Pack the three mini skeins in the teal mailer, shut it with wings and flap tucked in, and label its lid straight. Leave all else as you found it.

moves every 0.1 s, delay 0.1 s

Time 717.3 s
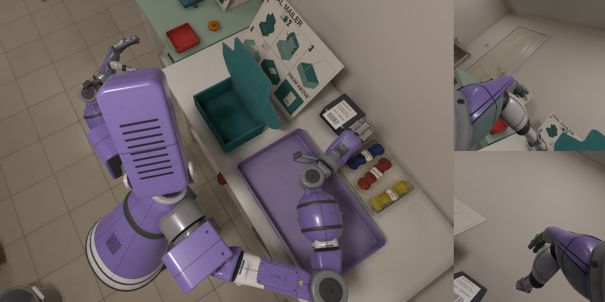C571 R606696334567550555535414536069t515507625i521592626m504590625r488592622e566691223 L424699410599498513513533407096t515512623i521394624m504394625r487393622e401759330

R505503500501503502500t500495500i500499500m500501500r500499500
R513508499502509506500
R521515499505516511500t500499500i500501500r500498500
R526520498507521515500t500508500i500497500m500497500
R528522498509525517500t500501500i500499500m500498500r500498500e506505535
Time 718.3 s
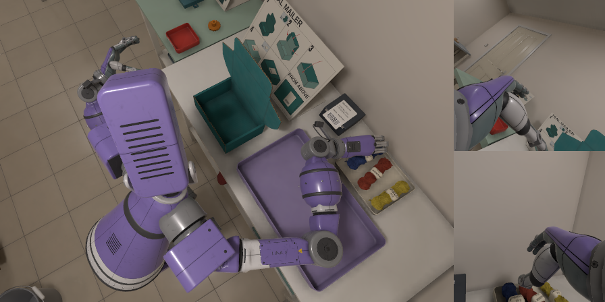C571 R626714332567570525574440471058t515512625i521584626m504586625r488587622e568699252 L424699410599499513513533407096t515512623i521394624m504394625r487393622e401760331

R511519502517528512500t500498500i500500499m500499500r500498500e492507544
R509519502518528510500e489508542
R506521501517525509500t500502500i500499500r500498500e489508537
R505520501515522507500t500509499i500496500m500498499
R504519500512517505500t500501500i500497501m500499500
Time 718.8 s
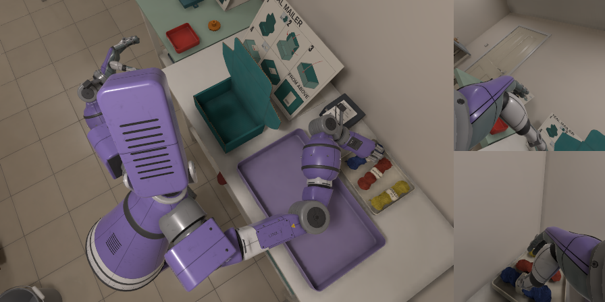C571 R631724332562577517558470424055t515513625i521583625m504584625r488584622e563702272 L424699410599498513513533407096t515512623i521394624m504394625r487393622e401759330

R503518501509512503500t500498500i500500501m500499500
R503513500505507502500i500501500
hold
R500501500501501500500
R500500500t500499500i500501500
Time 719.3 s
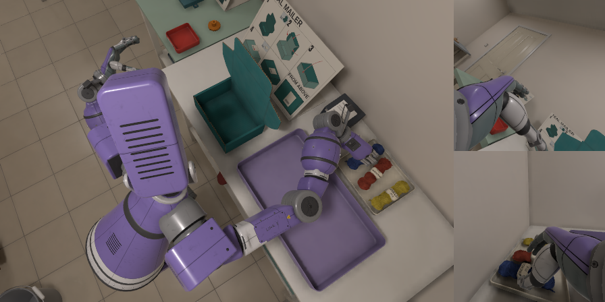C571 R632730332561577516549479415056t515511625i521582625m504583625r488584622e560704277 L424699410599498513513533407096t515512623i521394624m504394625r487393622e401759330

hold
R503505500
R507514499
R510522499
R511524499
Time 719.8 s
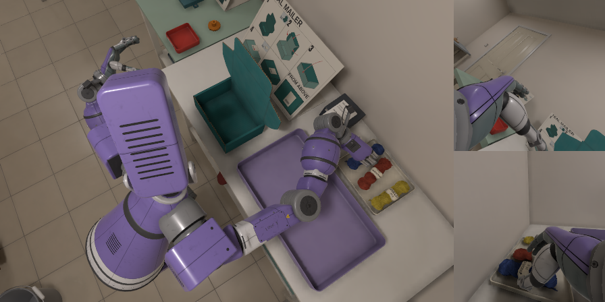C571 R634735332561577517549479415057t515511625i521583626m504583625r488584622e559706278 L424699410599498513513533407096t515512623i521394624m504394625r487393622e401759330

R510522499
R507517499
R505512499t500505500i500495500m500495500r500494500
R503507498t500511500i500489500m500489500r500489500
R501505498t500511500i500488500m500488500r500488500
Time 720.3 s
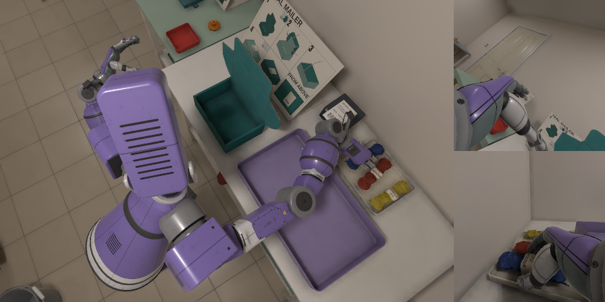C571 R638743331561577517549479415048t515515625i521578626m504578625r488578622e557708281 L424699410599498513513533407096t515512623i521394624m504394625r487393622e401759330

R501505498t500511500i500488500m500502500r500488500
R501503498t500498500i500494500r500495500
Rt500502499i500499499m500498500r500499500
Rt499508498i500498499m500493500r500499500
Rt500514497i500496498m500492499
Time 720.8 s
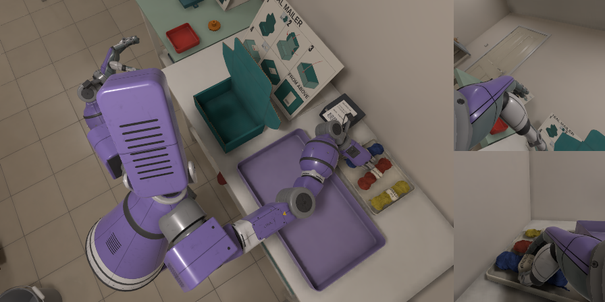C571 R638744331562577517549479415038t516519624i521571625m504574625r488570622e557709280 L424699410599498513513533407096t515512623i521394624m504394625r487393622e401759330

Ri499494499r500498499
R499495499500498500500i499493499m500496499
R495483498500494501500t499510498e512495477
R488470495500489502500
R479461491500484502500
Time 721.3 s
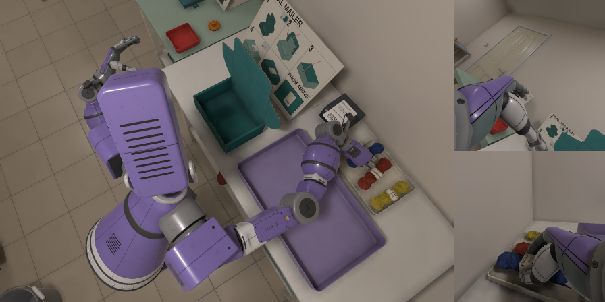C571 R635738330559578522556480420034t515522624i521569625m504572625r487569621e561708272 L424699410599498513513533407096t515512623i521394624m504394625r487393622e401760331

R472458488501481502500t500511499i500493499
R469459487501481503500e512488450
R466460487500481503500m500496499e509485455
R464461488500481503500e505487460
R463463489501481503500e503487464
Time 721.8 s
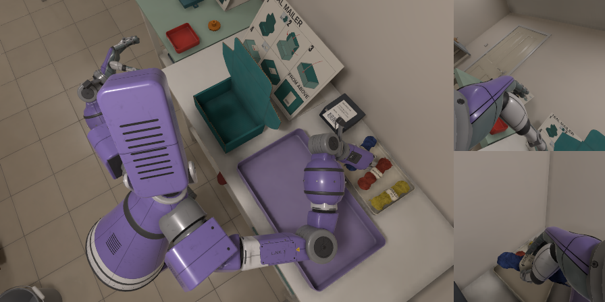C571 R618717324545579541581483444031t515524624i521569626m504571625r488569621e568702246 L424699410599498513513533407096t515512623i521394624m504394625r487393622e401759330

R462464490501480503500e501485467
R460466491500480503500e500485471
R459467492500481502500t500511498i500491498m500496500
R457469494501481503500
R456470496501480503500
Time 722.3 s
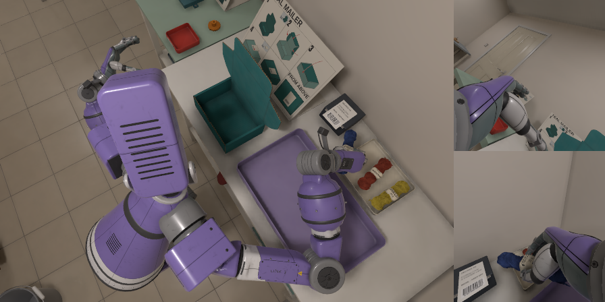C571 R596699320525580554596487474029t514524624i521567626m504570625r488569621e568695232 L424699410599498513513533407096t515512623i521394624m504394625r487393622e401760331

R454472498500480503500
R454475499500480503500
R452478502501480503500e499488494
R451481505501480503500t502511497
R450485508500480503500
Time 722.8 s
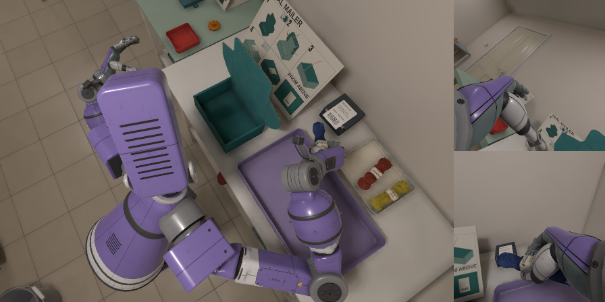C571 R570687320501580560599492510028t514525624i521567625m504569626r488569621e567690228 L424699410599498513513533407096t515512623i521394624m504394625r487393622e401759330

R450489512500480503500
R451494516501480502500
R451499519501480502500t501509498m500496498
R453505522501482503500
R454510526500485503500e503503532
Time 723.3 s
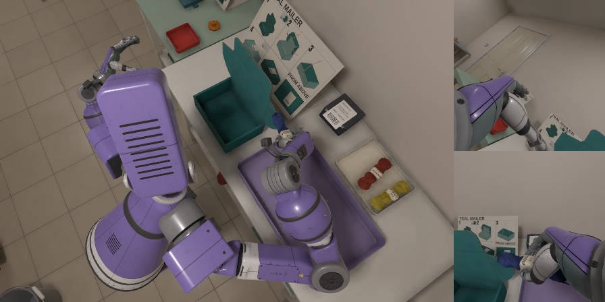C571 R543685328477579557590495543027t515526624i521567625m504569625r488569621e569690239 L424699410599498513513533407096t515512623i521394624m504394625r487393622e401759330

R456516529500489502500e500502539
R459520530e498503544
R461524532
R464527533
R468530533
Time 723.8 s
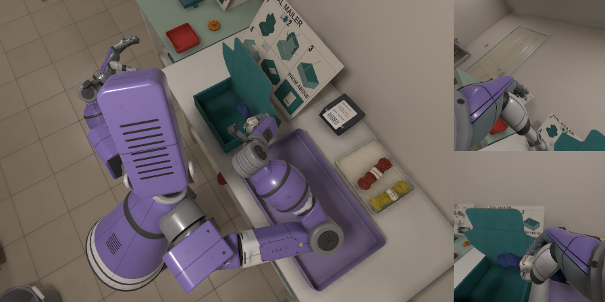C571 R521696345470579554586497552027t515526624i521567625m504568625r488569621e567692263 L424699410599498513513533407096t515512623i521394624m504394625r487393622e401759330

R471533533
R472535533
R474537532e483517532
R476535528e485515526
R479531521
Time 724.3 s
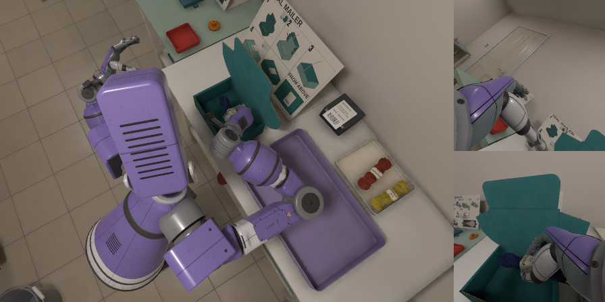C571 R506715361470579554586497552027t515526624i521567625m504568625r488569621e558701282 L424699410599499513513533407096t515512623i521394624m504394625r487393622e401759330

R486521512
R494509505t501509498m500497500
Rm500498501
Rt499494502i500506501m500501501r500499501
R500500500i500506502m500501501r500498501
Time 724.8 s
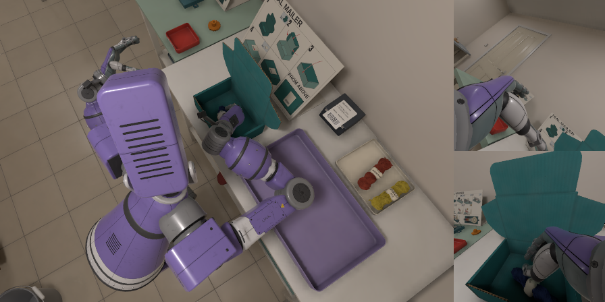C571 R503720365471579554586497552014t516534622i521561624m504565625r488568621e555704286 L424699410599498513513533407096t515512623i521394624m504394625r487393622e401759330

hold
hold
R499509503497505501500t500493501i500506500m500506500r500505500
R499518506494509502500t500488501i500511500m500511500r500511500
R498521508492511502500t500484500i500516500m500516500r500512500e486505518
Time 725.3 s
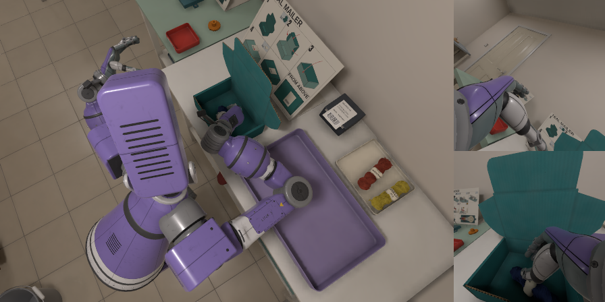C571 R502724366473581553589500546034t515523625i521571626m504572625r488572622e553706288 L424699410599498513513533407096t515512623i521394624m504394625r487393622e401759330

R498521508492512502500m500511500r500511500e487497519
R498522507492512502500e488493518
R498523506492511502500t500497500e489498514
R499526504495507502500
R500529502
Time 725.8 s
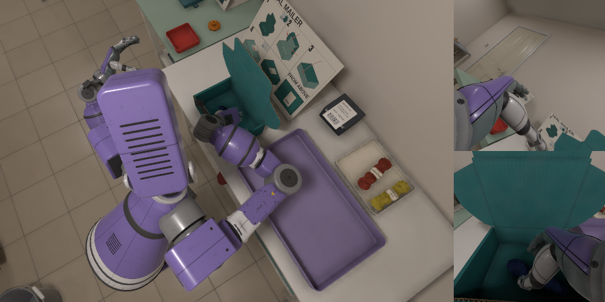C571 R502737369479586546596509528057t515511624i521583626m504583625r488583622e546706296 L424699410599498513513533407096t515512623i521394624m504394625r487393622e401759330

R500524501
R499517500
R500508500
hold
R500500500
